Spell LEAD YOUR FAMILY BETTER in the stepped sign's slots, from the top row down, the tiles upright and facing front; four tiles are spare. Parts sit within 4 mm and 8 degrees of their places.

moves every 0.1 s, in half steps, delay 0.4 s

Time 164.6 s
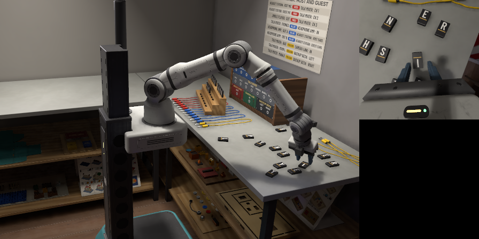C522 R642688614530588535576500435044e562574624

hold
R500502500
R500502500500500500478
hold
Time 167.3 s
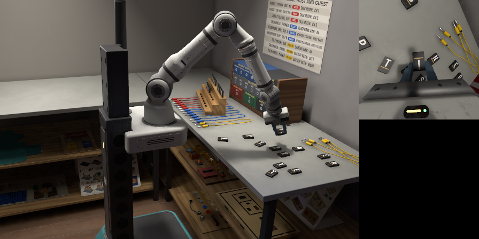C522 R626677665539590518591464482031e550549656

R450464617471468482500
R448462617472468481500
R446460616470466480500
R446458616472466479500
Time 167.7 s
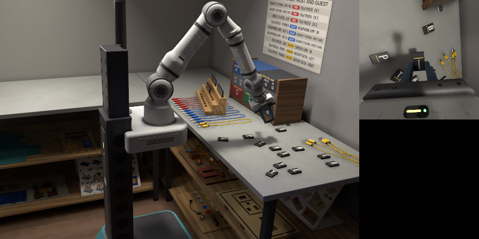C522 R617670689547588508587453511031e540541672

R446458616472468481500
R446458616472468479500
R442458615472468479500
R440460613474468479500
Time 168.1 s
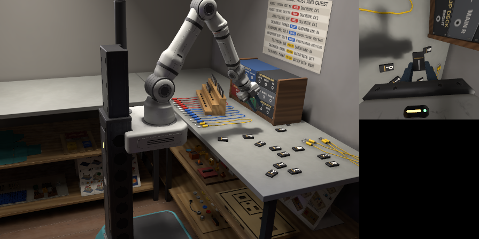C522 R606662712557582503574447540031e528537684

R439460612474470479500
R437462612474472481500
R432464613474474481500
R430468612474474481500
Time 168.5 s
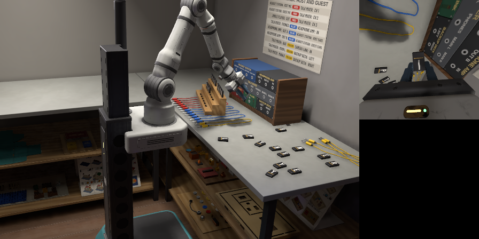C522 R595654735568573502555447565031e518535695

R428474612473474483500
R428480612473474483500
R428486612471476484500
R428498612471476484500
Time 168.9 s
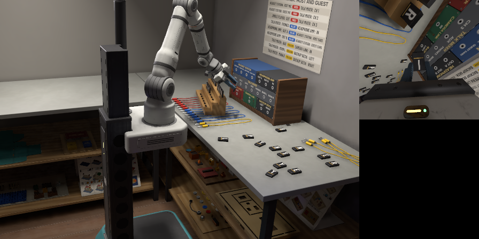C522 R582646757577563503534455582031e508536704

R428510612469476486500
R435532609466474487500
R444550606466474487500
R463572588471478491500
